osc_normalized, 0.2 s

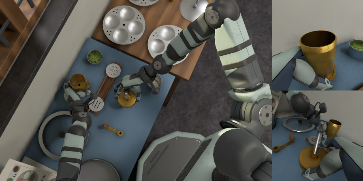R 428 -73 62, -23 52 -82, 91 42 1, 65, tips 13 2 105, 20 81 107, 5 79 105, -9 34 50. L 607 -4 16, 12 -66 -74, -98 -19 1, 64, tips 12 0 105, 19 -76 106, 6 -77 105, -9 -36 46. Base. Camera 252 125 1272, 13 -19 -97, -80 -61 1

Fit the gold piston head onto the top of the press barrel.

[0.233, 0.016, 0.171, 0.002, 0.001, 0.109, -0.25, 0.000, 0.000, 0.000, 0.000, 0.000, 0.000, 0.000, 0.000, 0.000, 0.000, 0.000, 0.000, 0.000, 0.000, 0.000, 0.000, 0.000, 0.000, -0.21, 0.000, 0.000, 0.000, 0.000, 0.000, 0.000, 0.000, 0.000, 0.000, 0.000, 0.000, 0.000, 0.000, 0.000, 0.000]
